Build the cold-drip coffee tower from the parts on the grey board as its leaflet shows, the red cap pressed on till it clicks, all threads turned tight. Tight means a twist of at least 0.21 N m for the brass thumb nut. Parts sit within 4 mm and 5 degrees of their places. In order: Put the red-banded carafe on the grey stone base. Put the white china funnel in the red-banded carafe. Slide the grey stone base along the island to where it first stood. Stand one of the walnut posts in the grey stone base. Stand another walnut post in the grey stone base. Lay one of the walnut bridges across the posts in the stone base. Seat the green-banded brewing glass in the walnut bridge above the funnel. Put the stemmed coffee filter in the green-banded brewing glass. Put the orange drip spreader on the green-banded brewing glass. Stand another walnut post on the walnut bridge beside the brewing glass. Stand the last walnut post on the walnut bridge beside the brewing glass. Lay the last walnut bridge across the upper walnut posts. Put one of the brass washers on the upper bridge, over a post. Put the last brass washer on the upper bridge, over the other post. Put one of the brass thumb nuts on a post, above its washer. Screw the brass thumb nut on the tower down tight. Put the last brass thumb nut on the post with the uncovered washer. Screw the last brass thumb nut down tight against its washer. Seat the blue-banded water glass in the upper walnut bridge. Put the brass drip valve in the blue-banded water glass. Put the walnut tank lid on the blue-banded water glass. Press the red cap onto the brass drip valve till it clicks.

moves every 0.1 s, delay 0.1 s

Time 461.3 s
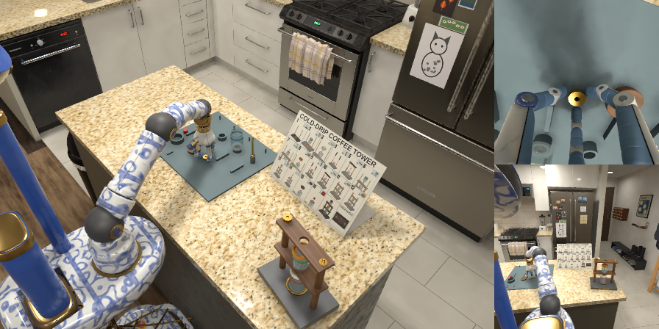C543 R450783571500600500459499591033t500476647i521512647m478512647e425689500

Rt500506500i495497500m505498500
R500500500t500505500i495497500m505498500
Rt500506500i495497500m505497500
Rt500503499i496498498m503498499
Rt500507496i490494494m508495495
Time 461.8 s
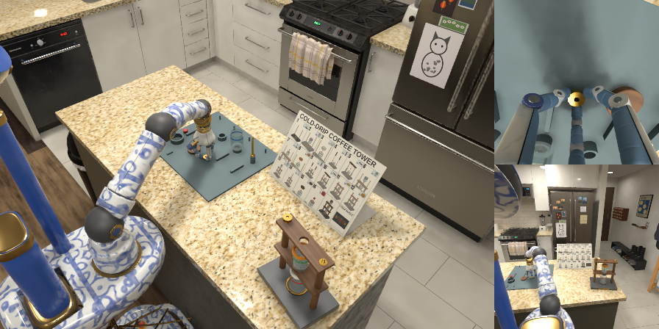C543 R450782571500600501459499591024t500481648i517510648m482510647e425689500

R500499500t500512494i485491491m514492492
R500492499t500509495i488493494m511494494
R501485497i489494495
R504481488500501500500
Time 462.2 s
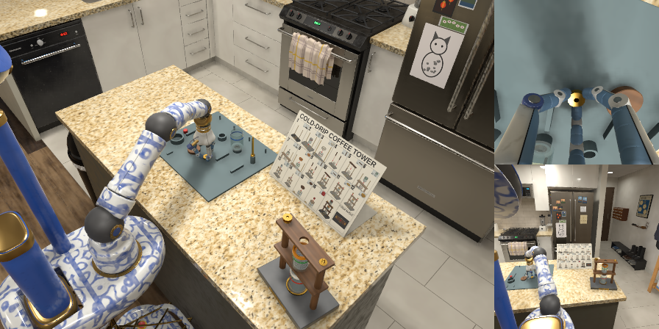C543 R450781571500600501459499591021t500482647i516509646m483510646e425688499

R507478477
R512472463500502500500i489493494m511493494
R516466452499504500500
R519463446499505500500t500510496i487492493m513492493
